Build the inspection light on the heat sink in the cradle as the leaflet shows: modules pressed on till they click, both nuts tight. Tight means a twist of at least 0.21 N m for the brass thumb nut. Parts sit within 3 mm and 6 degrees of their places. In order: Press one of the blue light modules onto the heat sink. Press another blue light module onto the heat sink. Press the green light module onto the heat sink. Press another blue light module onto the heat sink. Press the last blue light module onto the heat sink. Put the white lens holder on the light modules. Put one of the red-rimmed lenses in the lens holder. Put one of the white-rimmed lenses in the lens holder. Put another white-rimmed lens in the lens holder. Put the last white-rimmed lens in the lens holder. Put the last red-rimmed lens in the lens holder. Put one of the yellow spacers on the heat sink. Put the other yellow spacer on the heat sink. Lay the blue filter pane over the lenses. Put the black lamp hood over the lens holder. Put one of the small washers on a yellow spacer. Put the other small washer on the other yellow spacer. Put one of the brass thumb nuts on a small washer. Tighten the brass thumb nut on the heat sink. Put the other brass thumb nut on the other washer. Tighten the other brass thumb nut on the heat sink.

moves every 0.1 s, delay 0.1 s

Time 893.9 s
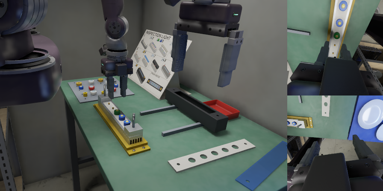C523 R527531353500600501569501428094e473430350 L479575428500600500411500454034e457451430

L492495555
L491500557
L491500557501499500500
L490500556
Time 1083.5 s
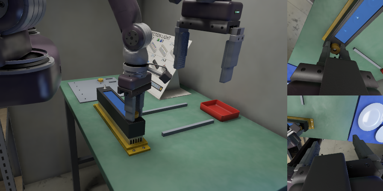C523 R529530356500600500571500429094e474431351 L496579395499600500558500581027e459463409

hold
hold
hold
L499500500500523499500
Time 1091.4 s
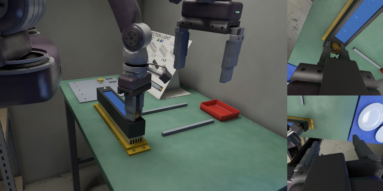C523 R529530356500600500571501429094e474431351 L496579395500600500558500581025e459463409

L499500500500557500500
L499500500500557500500
L499500501500557500500
L499500501499557500500
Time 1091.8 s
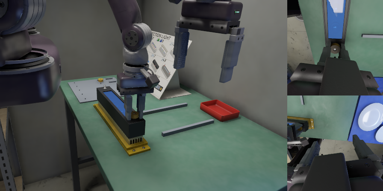C523 R529530356500600500571500429094e474431351 L496579395500600500598500522025e459464409

L499500501499557500500
L499500501500556500500
L499500501500557500500
L499500500500557500500
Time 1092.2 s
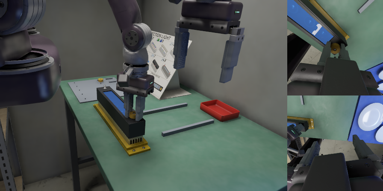C523 R529530356500600500571501429094e474431351 L496579395500600500583500444025e459464409

L499500500500557499500
L499500500500557499500
L499500500500557500500
L499500500500557500500
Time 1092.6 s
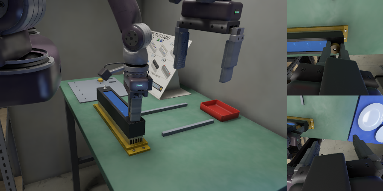C523 R529530356500600500571500429094e474431351 L496580395500600500515500401025e459464409

L499500500500557500500
L499500500499557500500
L499500500499557500500
L499500500499556500500
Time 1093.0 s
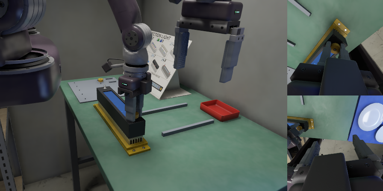C523 R529530356500600500571500429094e474431351 L496580395500600500437500422025e459464409

L499500500499557499500
L499500500499557499500
L499500500500557500500
L499500500500557500500
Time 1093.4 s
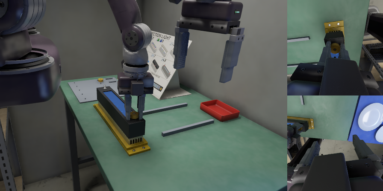C523 R529530356500600500571501429094e474431351 L496580395500600500400500493025e459464409

L499500500500557500500
L499500500500557500500
L499500500500557500500
L499500500500557500500
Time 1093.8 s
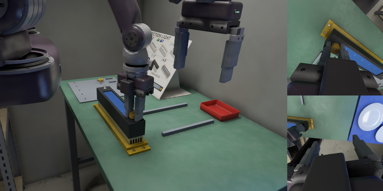C523 R529530356500600500571500429094e474431351 L496580395500600500427500568025e459464409

L499500500499557500500
L499500500499553500500
L499499500500534500500
hold
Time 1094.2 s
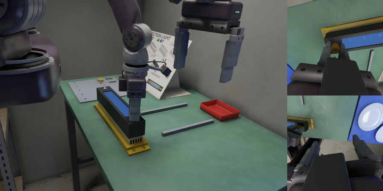C523 R529530356500600500571501429094e474431351 L496580395500600500499500600025e459464409

L499499500500502500500
hold
hold
L499499500500500500510
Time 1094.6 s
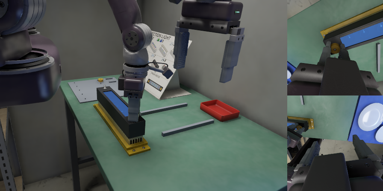C523 R529530356500600500571500429094e474431351 L496580395500600500511500599025e459464409

L499499500500500499508
hold
hold
L498500501500496500500
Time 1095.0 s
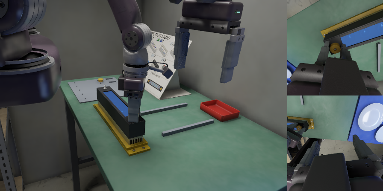C523 R529530356500600500571501429094e474431351 L496580395500600500511500599033e459464409

L498500501500477500500
L498499501500456500500
L499499501500445500500
L499499500500443500500
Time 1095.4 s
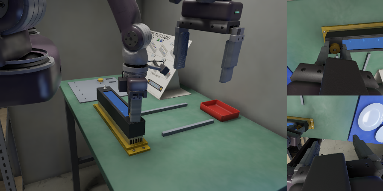C523 R529530356500600500571501429094e474431351 L496580395500600500469500595033e459464409

L499499500500443500500
L498499500500443500500
L499499501500443500500
L499499501500443500500
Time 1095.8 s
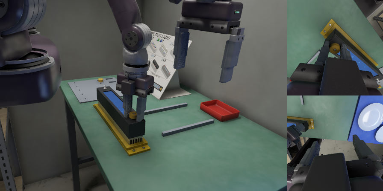C523 R529530356500600500571501429094e474431351 L496580395500600500409500542033e459464409

L499499500500443500500
L498499500500444500500
L498499500500444500500
L499499501500443500500
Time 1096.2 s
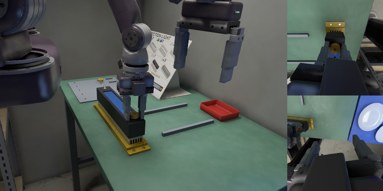C523 R529530356500600500571501429094e474431351 L496580395500600500407500462033e459464409

L499499501500443500500
L499500500500443500500
L498500500500443500500
L498499500500444500500
